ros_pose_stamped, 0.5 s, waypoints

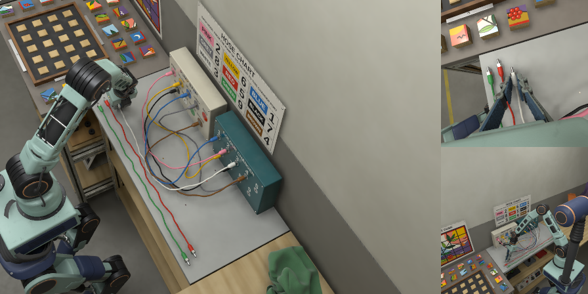R 446 276 29, 4 42 -91, 100 -10 0, 14. Base. Camera -12 -875 1543, 37 42 -83, 81 -58 6
pose: {position: {x: 0.4459, y: 0.2764, z: 0.0295}, orientation: {x: -0.724, y: -0.655, z: -0.160, w: 0.147}}
gripper: {position: 0.0144}
base: {forward: 0.0000, left: 0.0000, turn_left: 0.000}

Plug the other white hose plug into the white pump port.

pose: {position: {x: 0.4493, y: 0.2328, z: 0.1586}, orientation: {x: -0.864, y: -0.456, z: -0.190, w: 0.102}}
gripper: {position: 0.0071}
